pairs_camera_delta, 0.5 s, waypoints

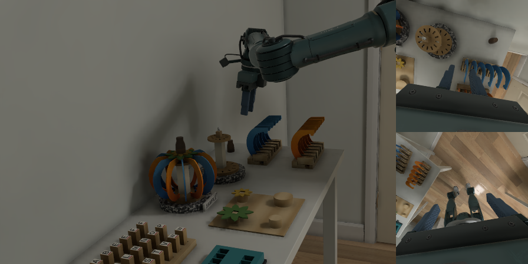R 608 -340 1432, 8 96 27, 89 -19 42, 110. L 147 -68 1438, -8 94 34, 43 -28 86, 35. Base. Camera 518, -8 -96 -27

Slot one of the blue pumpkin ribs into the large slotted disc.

R: position x=+0 y=+0 z=+0 | L: position x=+24 y=+31 z=+24 rotation rx=+0.3 ry=-0.1 rz=+0.1 grip=-22 | base forward=+0 left=+0 turn_left=+0.0
